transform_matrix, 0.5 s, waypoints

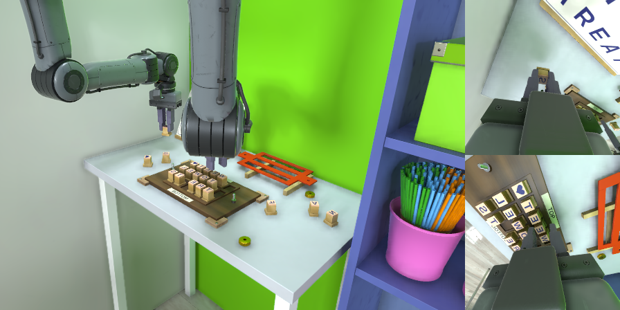R 344 10 71, 0 0 -100, 96 -26 0, 30. L 419 302 86, 0 0 -100, 38 -93 0, 19. Base. Camera -340 -587 495, 72 57 -40, 63 -77 4
right matrix: 0.265 0.964 0.004 0.344 0.964 -0.265 0.004 0.010 0.005 0.003 -1.000 0.071; gripper: 0.030
left matrix: 0.926 0.376 0.003 0.419 0.376 -0.926 0.004 0.302 0.004 -0.003 -1.000 0.086; gripper: 0.019
base: 0.000 0.000 0.000

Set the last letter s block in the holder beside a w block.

right matrix: 0.806 0.591 0.003 0.362 0.592 -0.806 -0.005 -0.073 0.000 0.006 -1.000 0.071; gripper: 0.040
left matrix: 0.972 -0.233 -0.004 0.392 -0.233 -0.972 0.003 0.194 -0.004 -0.002 -1.000 0.087; gripper: 0.000
